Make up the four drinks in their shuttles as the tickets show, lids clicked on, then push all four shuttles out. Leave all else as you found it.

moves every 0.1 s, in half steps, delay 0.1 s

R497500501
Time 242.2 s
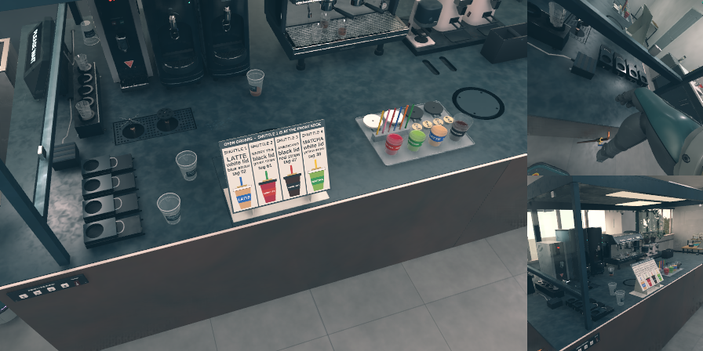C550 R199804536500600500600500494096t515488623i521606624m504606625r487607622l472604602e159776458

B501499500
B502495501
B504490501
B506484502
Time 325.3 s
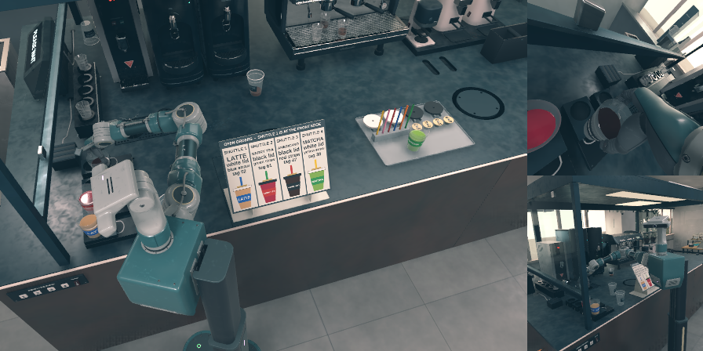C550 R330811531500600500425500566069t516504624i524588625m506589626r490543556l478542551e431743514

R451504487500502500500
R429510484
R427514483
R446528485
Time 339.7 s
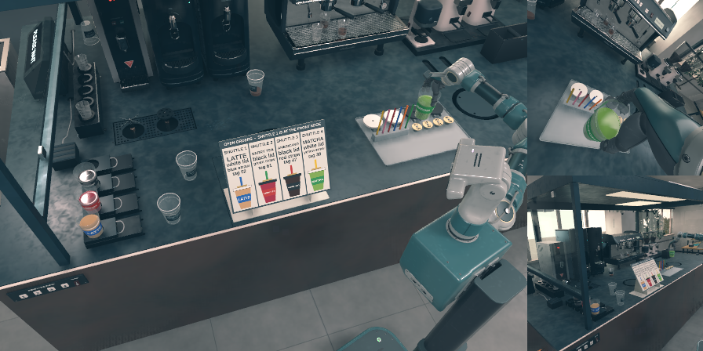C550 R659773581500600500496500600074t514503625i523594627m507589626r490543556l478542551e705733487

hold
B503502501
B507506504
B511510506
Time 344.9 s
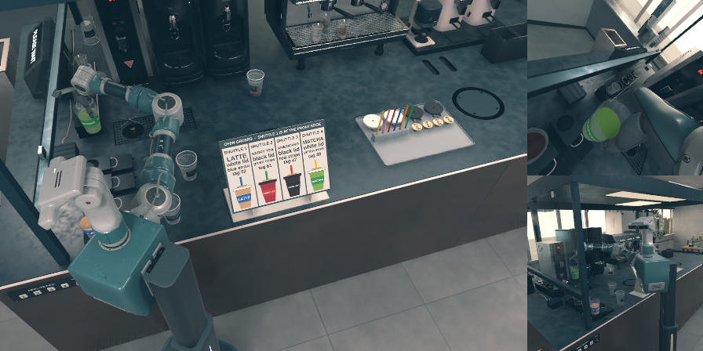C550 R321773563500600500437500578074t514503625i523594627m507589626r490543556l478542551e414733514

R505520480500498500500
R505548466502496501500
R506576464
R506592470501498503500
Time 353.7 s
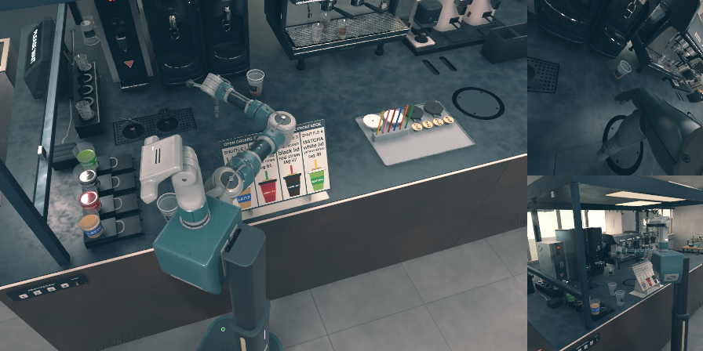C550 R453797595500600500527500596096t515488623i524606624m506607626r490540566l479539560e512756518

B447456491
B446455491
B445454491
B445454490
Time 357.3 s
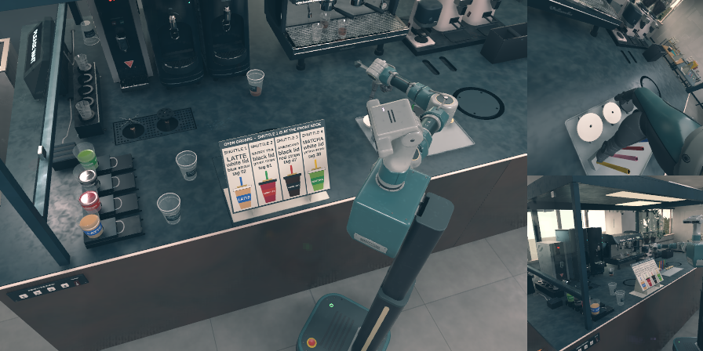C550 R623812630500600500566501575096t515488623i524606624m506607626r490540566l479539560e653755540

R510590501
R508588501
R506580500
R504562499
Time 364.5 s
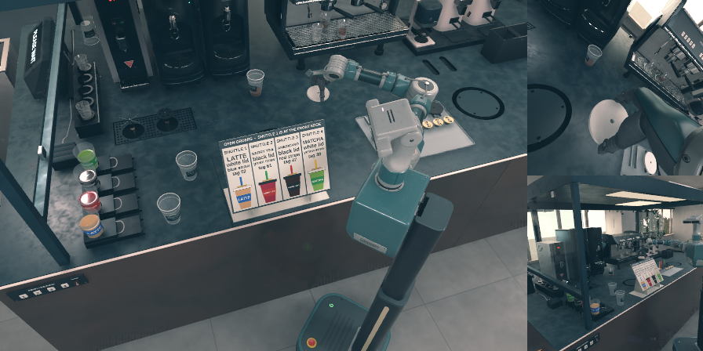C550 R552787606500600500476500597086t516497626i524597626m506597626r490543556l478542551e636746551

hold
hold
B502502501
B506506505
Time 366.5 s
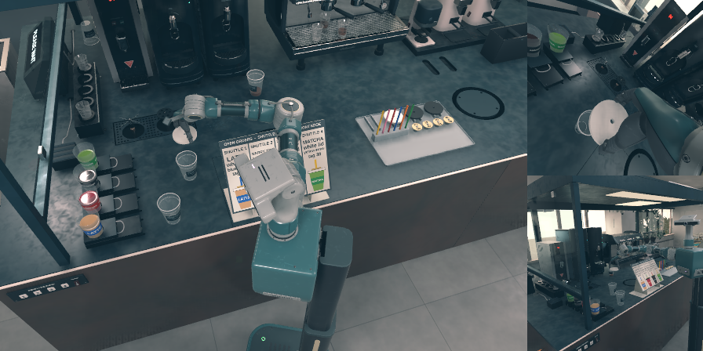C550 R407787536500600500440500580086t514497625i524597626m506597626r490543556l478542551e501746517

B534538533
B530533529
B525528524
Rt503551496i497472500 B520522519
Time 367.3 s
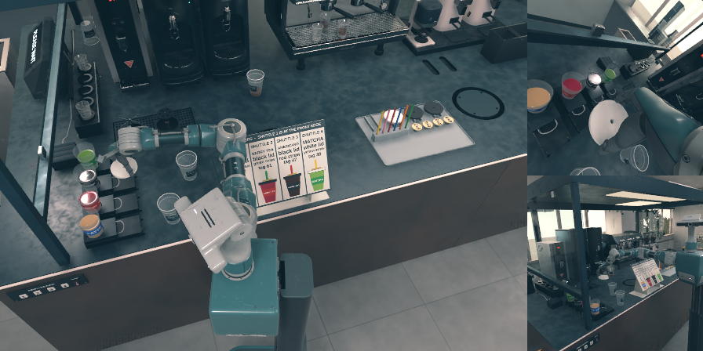C550 R367787501500600500430500571086t514497625i523597626m506597626r490543556l478542551e467746497

hold
hold
hold
hold
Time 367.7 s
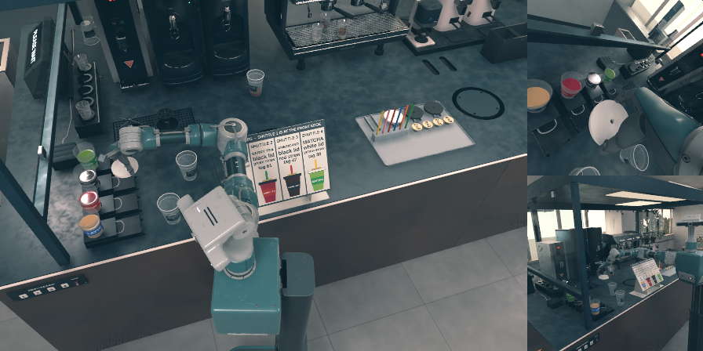C550 R367787501500600500430500572086t514497625i523597626m506597626r490543556l478542551e467746497

hold
hold
R489512488500492500500
R473526474500482500500
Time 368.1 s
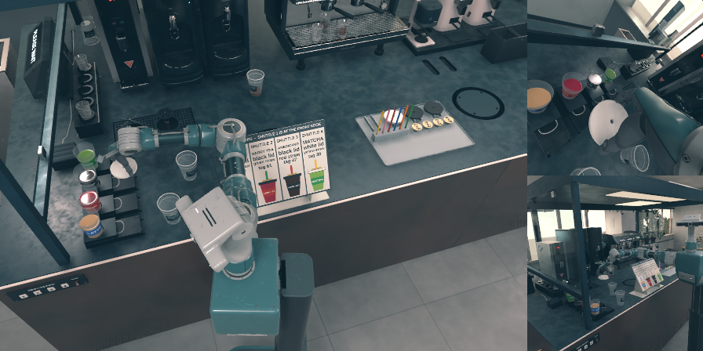C550 R367787501500600500430500571086t514497625i523597626m506597626r490543556l478542551e466746497

R456538463502474501500
R447546458501470503500
R444552455499468502500
R444552455500472500500
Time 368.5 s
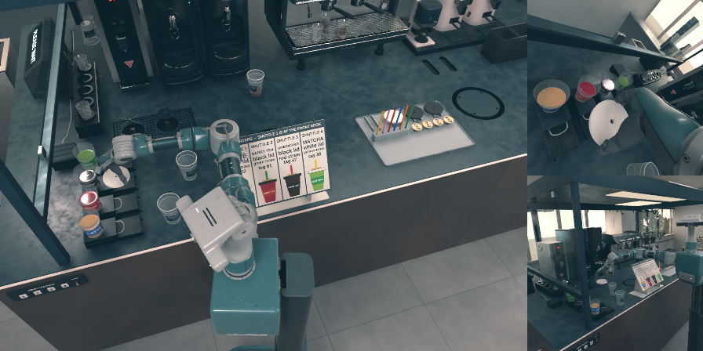C550 R356797493500600500417500556086t514497625i523597626m506597626r490543556l478542551e458747496

R445550458500482500500
R449546463498492499500
R464542475t503550496
R480536485
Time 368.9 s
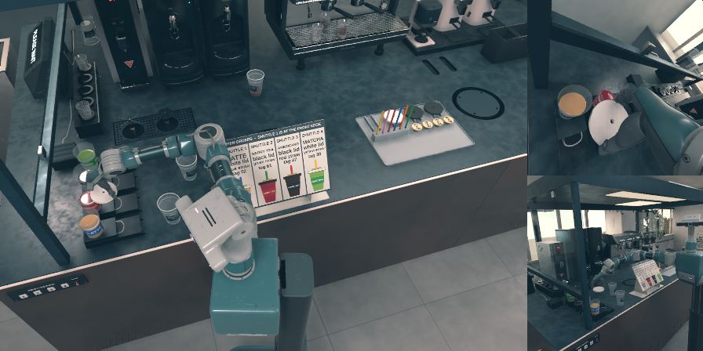C550 R346807486502600499411502546086t514497625i523597626m506597626r490543556l478542551e449749493

R494526494500500500500
R501518496
R503510497
R501502496
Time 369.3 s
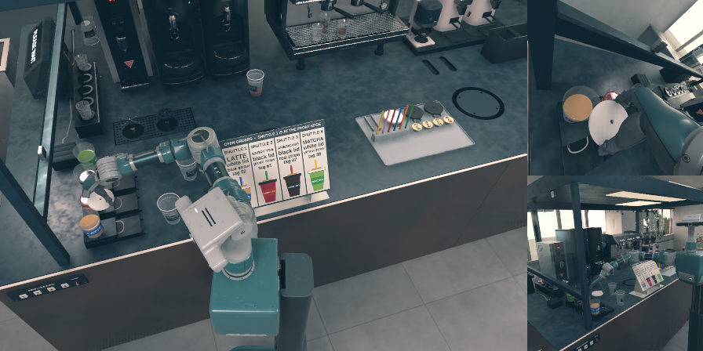C550 R343813484502600499411502545086t514496625i523596626m506596626r490543556l478542551e445751491

hold
hold
hold
R488500481e479496493
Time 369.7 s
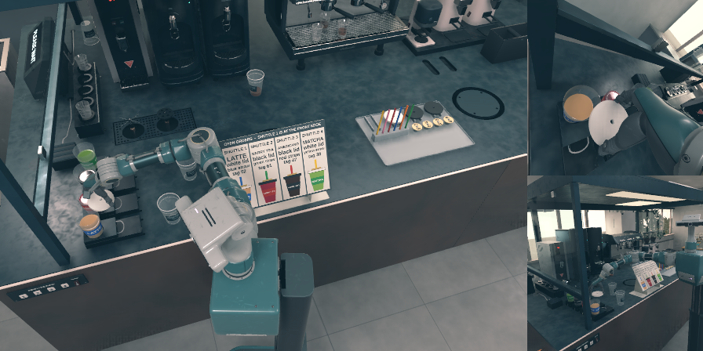C550 R343814484502600499411502545086t514496625i523596626m506596626r490543556l478542551e445751491

R472500465
R458500451
R456504449
R463510455502500501500
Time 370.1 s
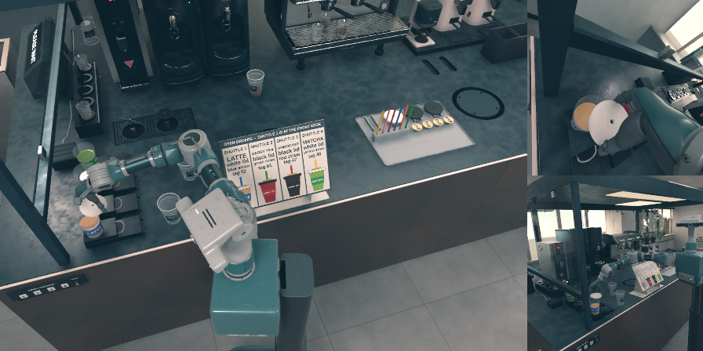C550 R334815475502600499411502545086t514496625i523596626m506596626r490543556l478542551e435751487

R472516465
R486522480
R496524492
R503522499
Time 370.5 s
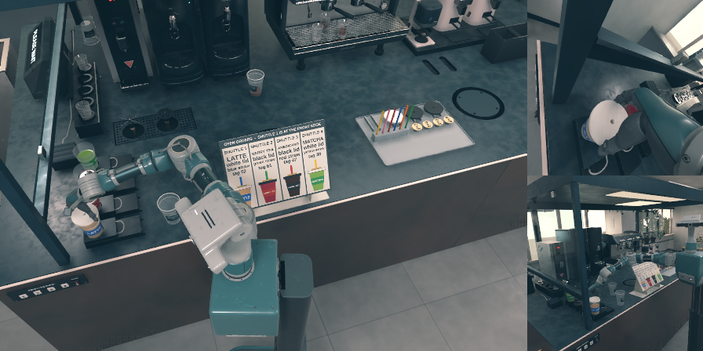C550 R330819471502600500411502545086t514496625i523596626m506596626r490543556l478542551e430752484

R503516497
R503516497
R503518497
R503524497
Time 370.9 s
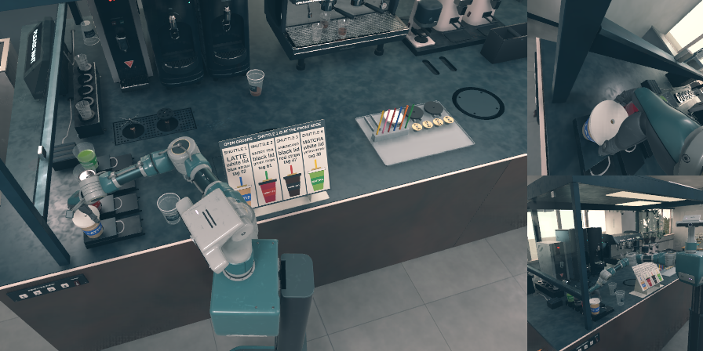C550 R330822471501600499411501545086t514496625i523596626m506596626r490543556l478542551e430754483

R503530499
R503530499t504555495i499474501m500476497
hold
hold
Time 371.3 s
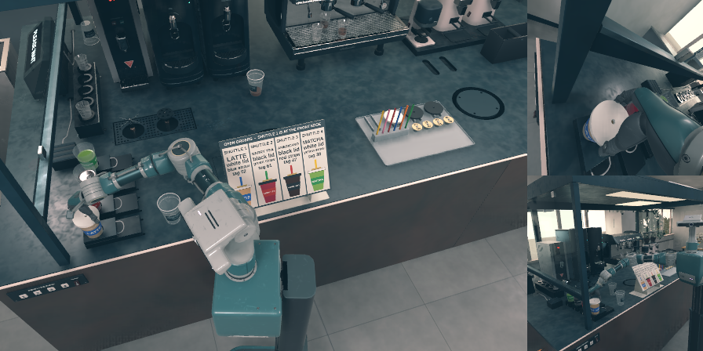C550 R330822471501600499411501545086t514495625i523596626m505596625r490543556l478542551e429754483

R504512499
R504498499
R504484499
R505474498
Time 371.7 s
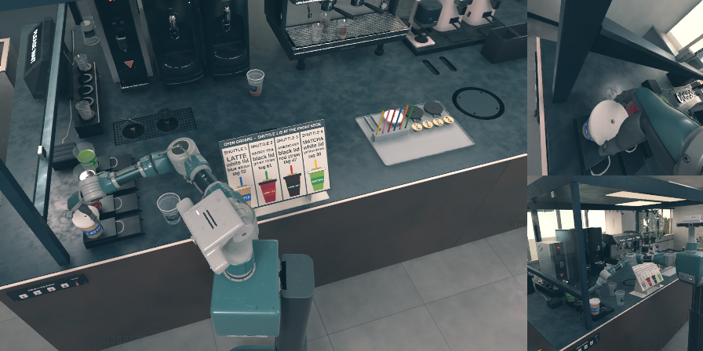C550 R330821471502600499411503545085t514496625i524597626m505597625r490543556l478542551e430754483

R506474496e503484503
Re504492501
hold
R503498499
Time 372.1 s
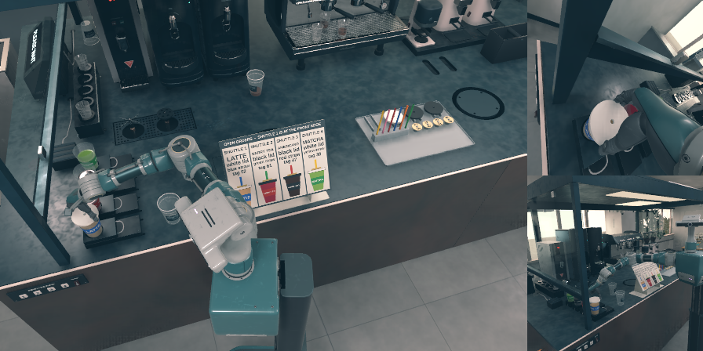C550 R330818471502600500411502545085t514496625i524597626m505597625r490543556l478542551e431752484

hold
hold
hold
R503508497
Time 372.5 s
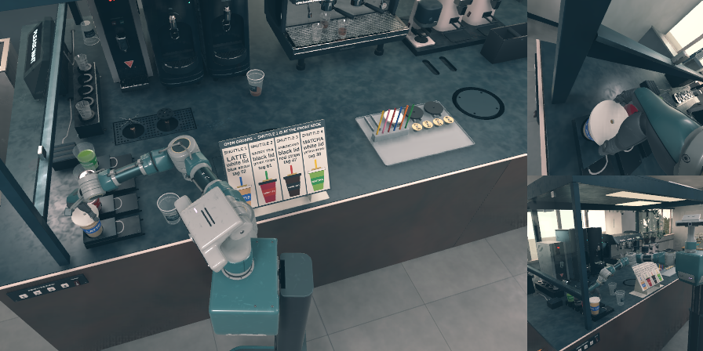C550 R330819471502600499411502545085t514496625i524597626m505597625r490543556l478542551e430752484

R503520497
R501516496
R501500498
hold
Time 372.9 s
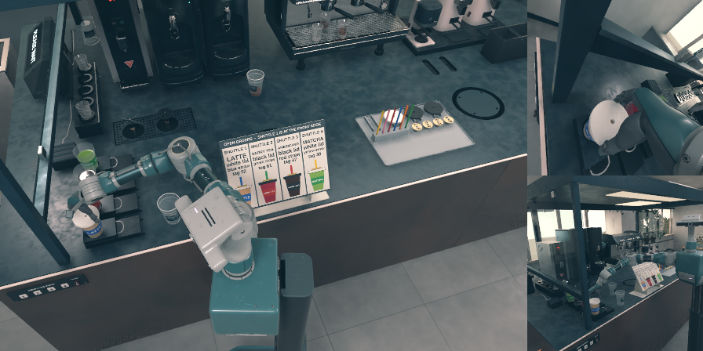C550 R330821471502600499411502545086t514496625i524596626m505597625r490543556l478542551e430754483

hold
Rt502541499i499480501m500481499
R503498497t500514502i500493501m500494500
Rt500499500i500501500m500501500
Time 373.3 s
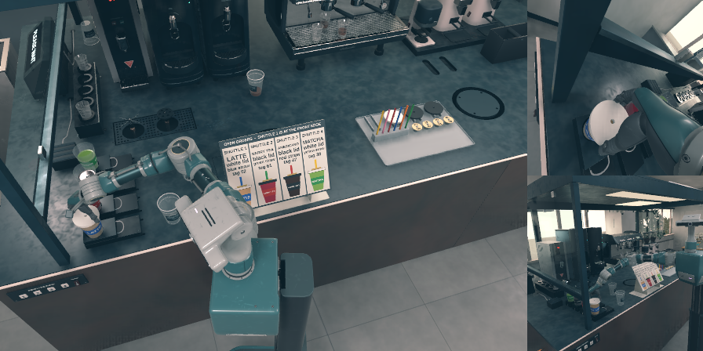C550 R330821471502600499411502545086t514496625i524597626m505597625r490543556l478542551e430754483

Rt500499500i500501500m500501500
Rt500499500i500502500m500502500
Rt500499500i500502500m500502500
Rt501497499i500505499m500507500r500499501l500499501
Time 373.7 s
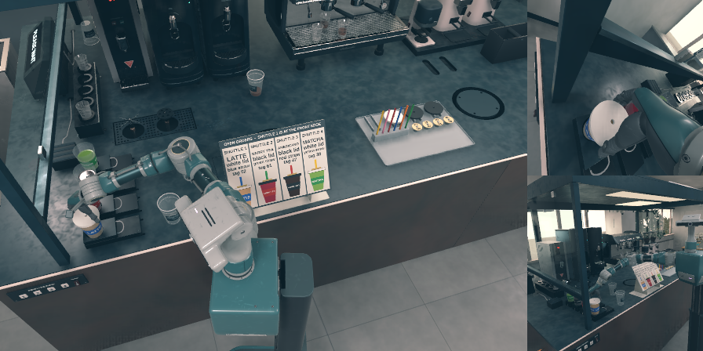C550 R330821471502600500411502545092t514493624i524599626m505599625r490543556l478542551e430754483

Rt501496499i500505499m501508500r500499502
Rt501496499r500498506l501498505
R503494497i500502499m501502499r500499504l501499504
R504472499m500499500r500497504l501498504
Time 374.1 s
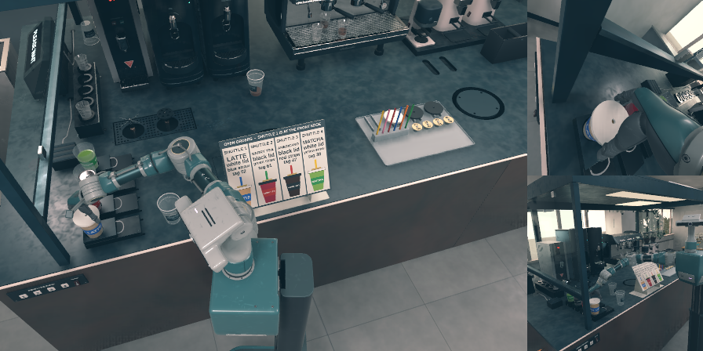C550 R330821471502600500411502545096t515489623i524605625m506607625r490541560l478540554e430754483

R506446502t500499500m500499500r500499505l501498503
R512422513499504502500e515472512
R524412528499510502500l500500502e524468517
R537418547500516500500
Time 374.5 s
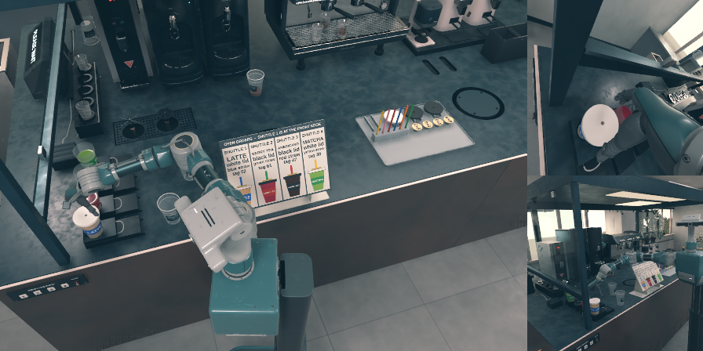C550 R331809473501600499412501547096t515488623i524605624m506606625r490540565l479538558e432750485

R544432562500520500500r500500501
R546440569500524500500l500501501
R550444570500524500500
R550444570500524500500
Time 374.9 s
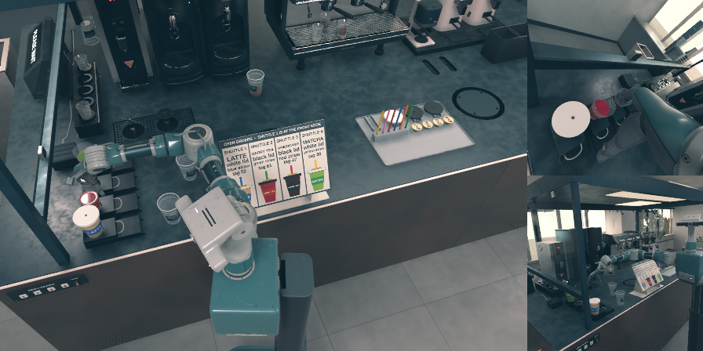C550 R340794487500600499421501561096t515488623i524605624m506606625r490540566l479539559e441746490

R552446571500524500500
R550446570502524501500
R548450568503524499500
R540456556500520500500
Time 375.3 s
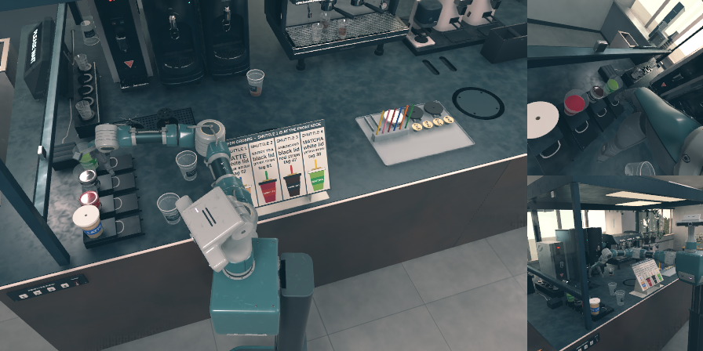C550 R351783503499600500433500574096t515488623i524605624m506606625r490540566l479539559e450744493

R530468540500514500500
R516482520
hold
hold
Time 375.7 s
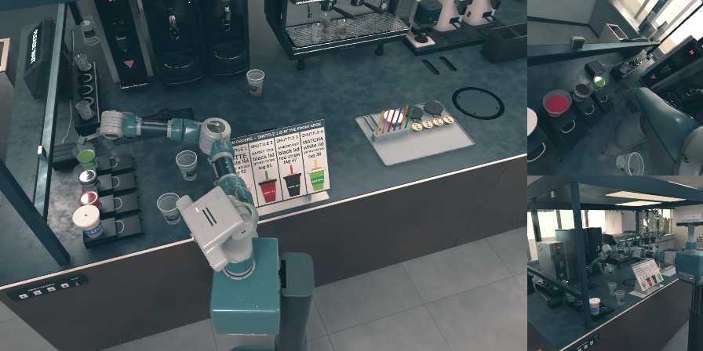C550 R356777511500600500440500580096t515488623i524605624m506606625r490540566l479539559e454743494

hold
hold
B498498499
B494495498
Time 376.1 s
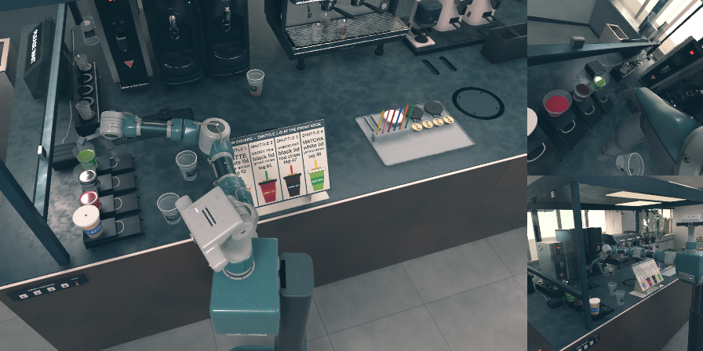C550 R355777511500600500439500580096t515488623i524605624m506606625r490540566l479539559e454743494

B490492496
B486489493
B482486491
B478483490
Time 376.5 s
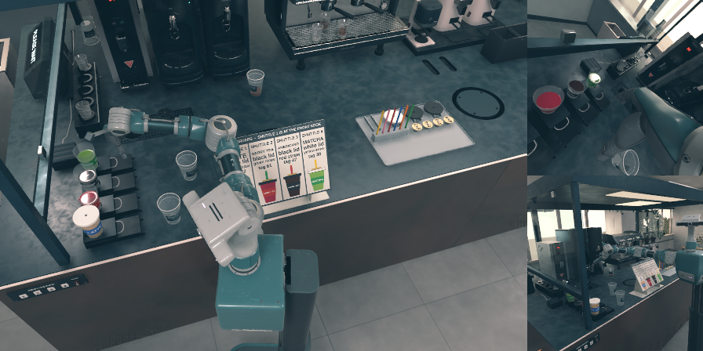C550 R362777517500600500441500581096t515488623i524605624m506606625r490540566l479539559e459743498

B474480489
B470477487
B467475485
B464473484
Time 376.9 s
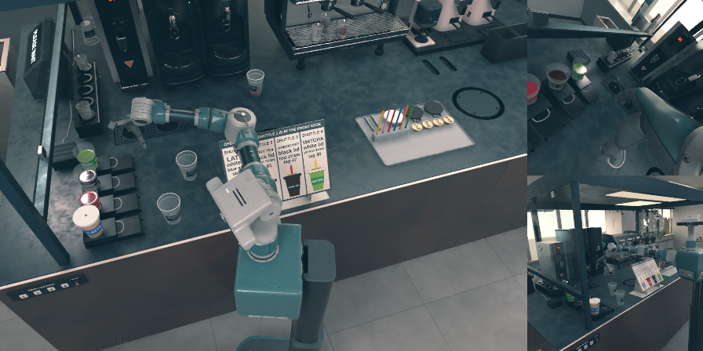C550 R383777532500600500444500583096t515488623i524605624m506606625r490540566l479539559e480743510

B460470483
B457468481
B455466480
B452464478
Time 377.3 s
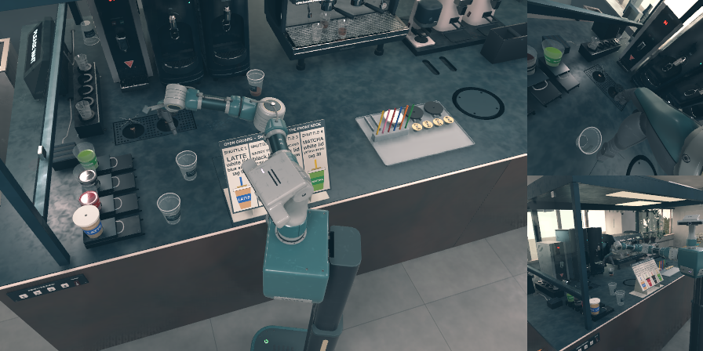C550 R411777552500600500449500586096t515488623i524605624m506606625r490540566l479539559e507743524

B449462478
B447460477
B446459476
B444458475
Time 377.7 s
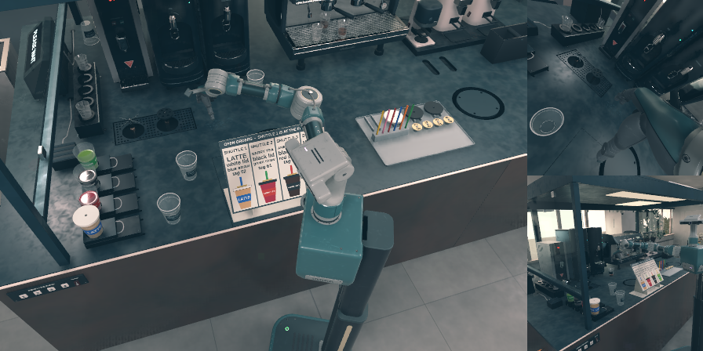C550 R442777571500600500454500589096t515488623i524605624m506606625r490540566l479539559e531743535

B443457474
B441456474
B441456474
B440456474
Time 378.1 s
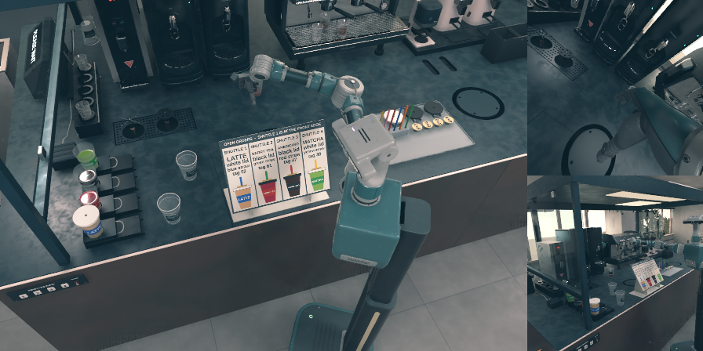C550 R483777592500600500461500592096t515488623i524605624m506606625r490540566l479539559e569743550

B440455474
B440455474
B441456474
B442457474
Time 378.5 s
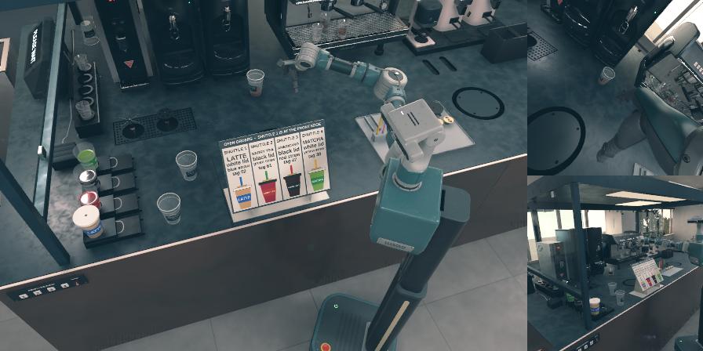C550 R527777611500600500469500595096t515488623i524605624m506606625r490540566l479539559e610743562

B442457474
B443458475
B445459476
B447460477
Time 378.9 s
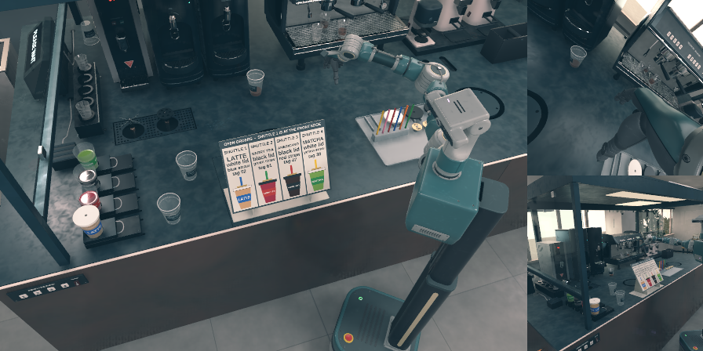C550 R571777625500600500476500597096t515488623i524605624m506606625r490540566l479539559e650743570

B449461477
B452463478
B455466480
B457468481
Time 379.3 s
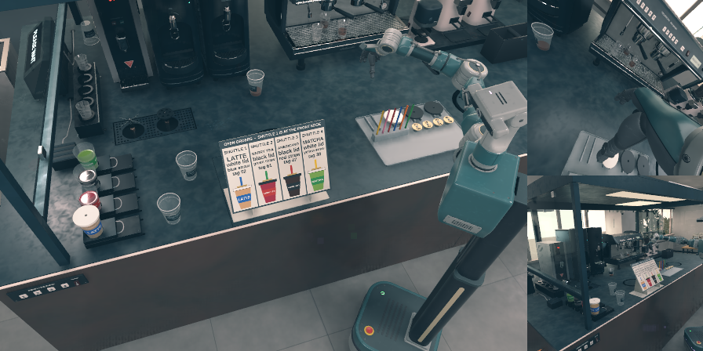C550 R611777636500600500483500598096t515488623i524605624m506606625r490540566l479539559e686743575

B460470482
B463472483
B466474485
B470477487
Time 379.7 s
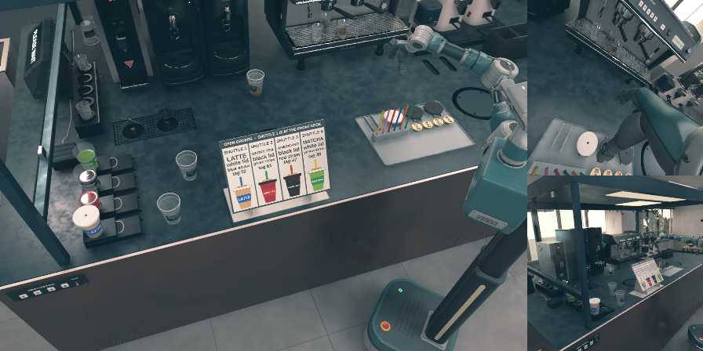C550 R642777641500600500488500599096t515488623i524605624m506606625r490540566l479539559e715743577

B474480489
B478483490
B481485492
B485488493
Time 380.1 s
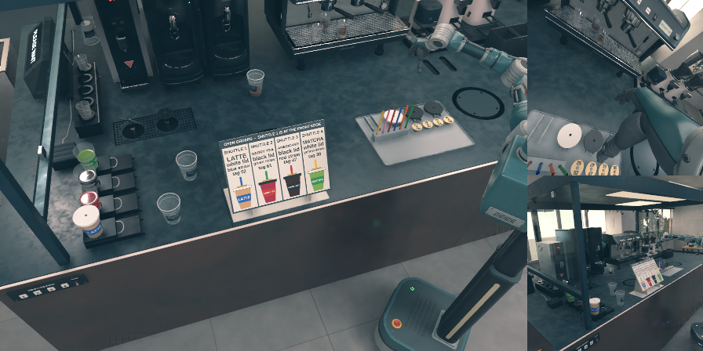C550 R662777644500600500491500600096t515488623i524605624m506606625r490540566l479539559e734743577

B489492495
R501498496 B494495497
hold
hold
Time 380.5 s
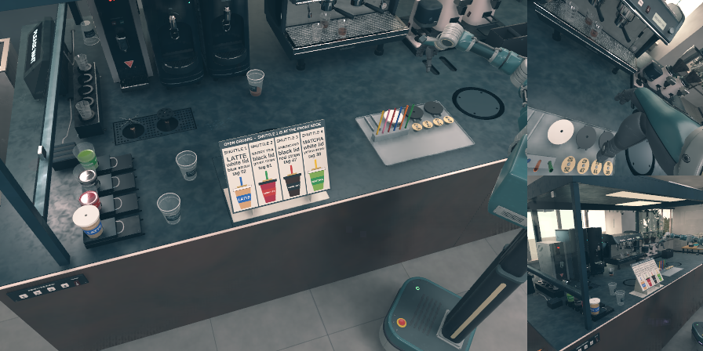C550 R670777645500600500493500600096t515488623i524605624m506606625r490540566l479539559e743743578

hold
hold
hold
R525514502500508500500
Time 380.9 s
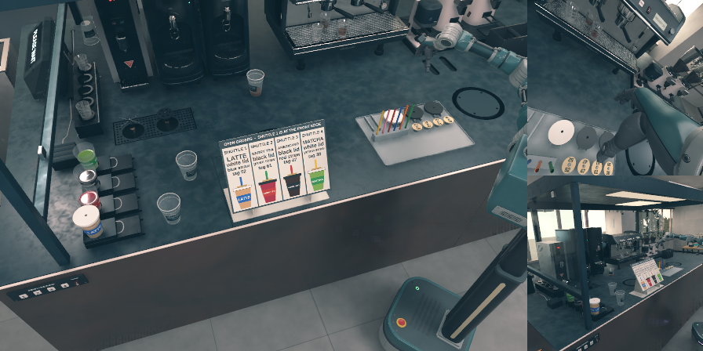C550 R669777645500600500493500600096t515488623i524605624m506606625r490540566l479539559e742743578

R544534509500516500500
R562550515500524500500
R576558518500530500500
R583564518500532500500
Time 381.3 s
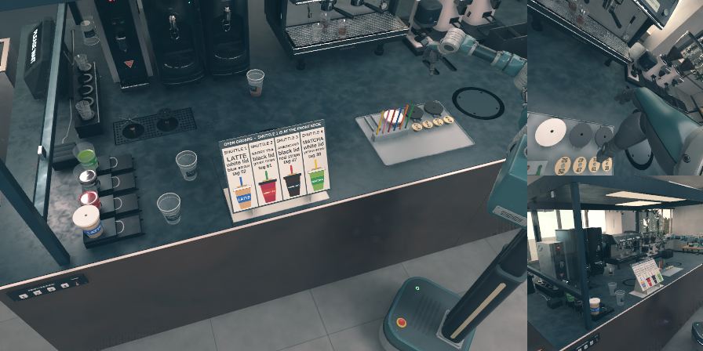C550 R680786648500600500506500600096t515488623i524605624m506606625r490540566l479539559e747745576

R582564520500532500500
R580566519500530500500
R574568517500528500500
R561578513501524498500
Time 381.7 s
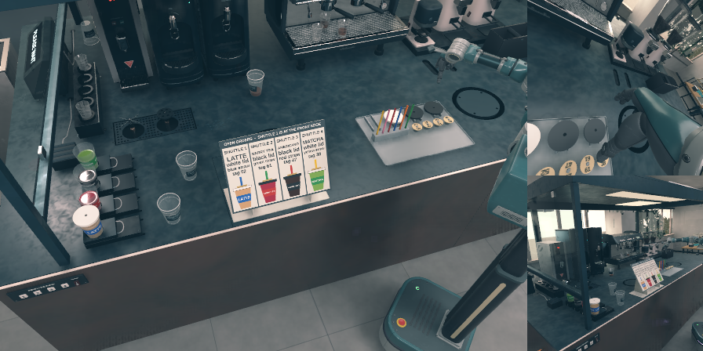C550 R697800653499600500529501596096t515488623i524605624m506606625r490540566l479539559e753747574

R545590509501516498500
R528598505500508500500
R514602503
R508600501502500501500
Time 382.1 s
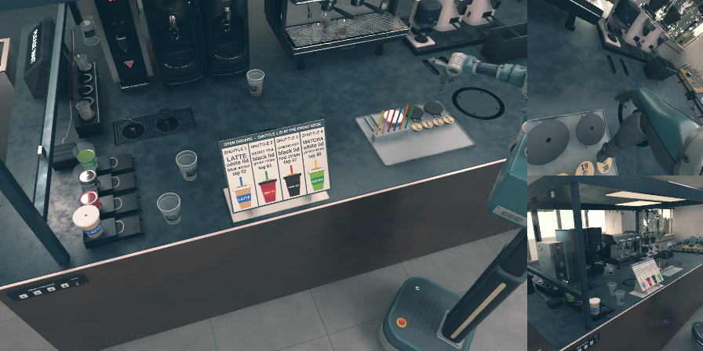C550 R706821656500600499539501592096t515488623i524605624m506606625r490540566l479539559e754750573

R509594499
R507576498e471512511
R505556498
R503534499
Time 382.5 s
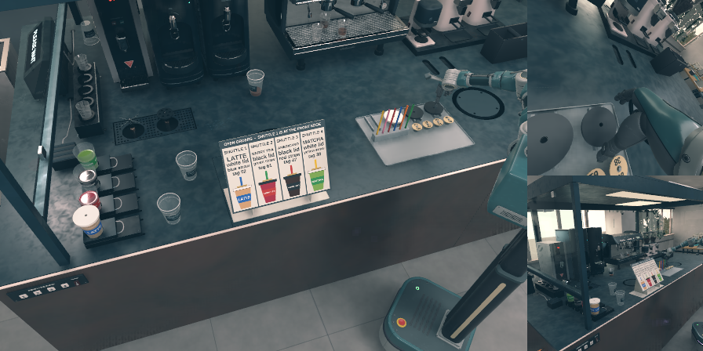C550 R708840656500600500538500592096t515488623i524605624m506606625r490540566l479539559e748753575

R504522495
R501510496
hold
hold
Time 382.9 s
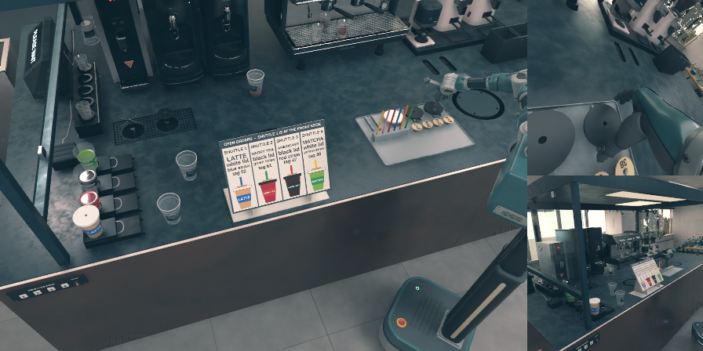C550 R708845656500600500538500592096t515488623i524605624m506606625r490540566l479539559e746755576

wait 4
R501496496
hold
hold
hold
R498512495
R498526495501502498500
R498528495
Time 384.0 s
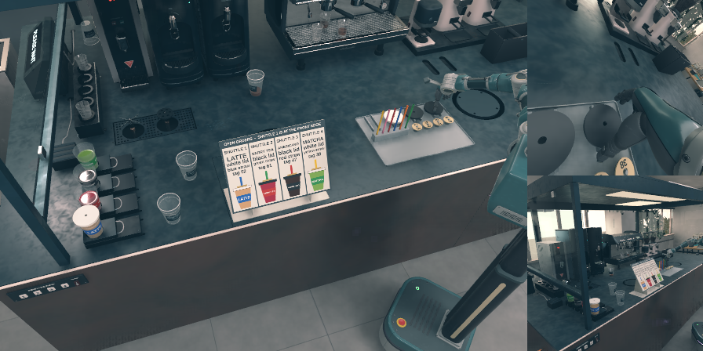C550 R708845656499600500538500592096t515488623i524605624m506606625r490540566l479539559e745755576

R497524497
R501518496
R501512496
R501506496
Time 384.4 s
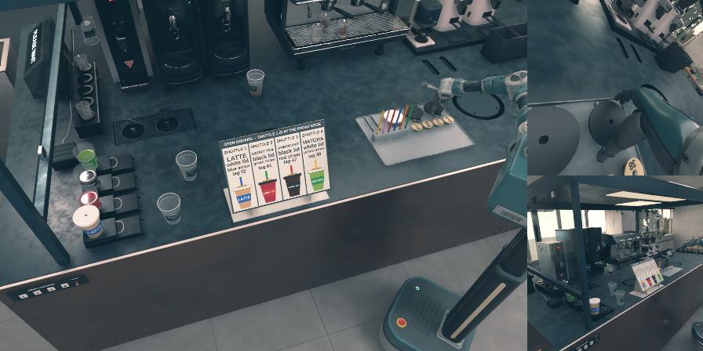C550 R708852656500600500539500592096t515488623i524605624m506606625r490540566l479539559e742758577

hold
hold
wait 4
Rt500507501i499490501m500494500
Rt500513501i499484501m500489500
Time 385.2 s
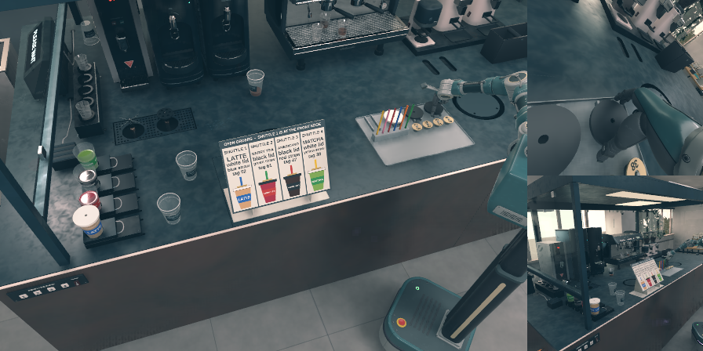C550 R708852656500600500539500592096t515488623i524605624m506606625r490540566l479539559e742758577

Rt500515501i500485501m500488500
Rt501504502i500499501m500488500
Rt501500503i500496501m500500501
Rt501519505i499486501m500492500r500500498l500500499
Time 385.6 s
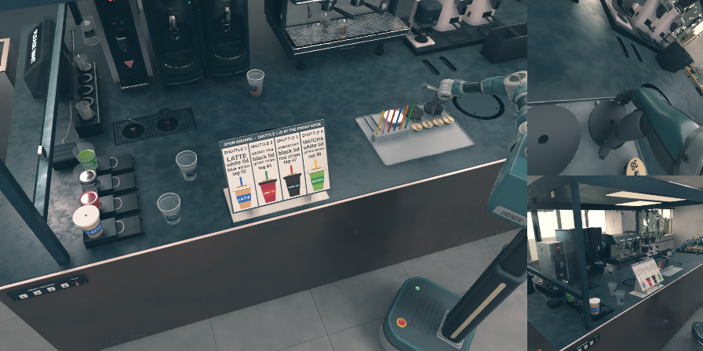C550 R708852656500600500539500592090t515492623i524597625m506596625r490540566l479539559e742758577

Rt501541503i498476500m500482499r500500497l501500497
Rt502558497i498470498m500475496
R501486496r500500497
R501470496i498470498m500475496r500500497l501500498
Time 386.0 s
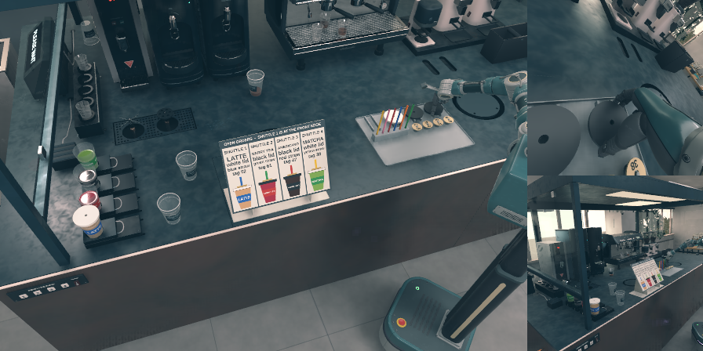C550 R708852656500600500539500592085t514494625i524594625m506594625r490540563l479539557e742758577

R501448496i497470498l500500498
R499428496t504556496r500500497l500500498
R502414494r500500497l500500498
R501404496
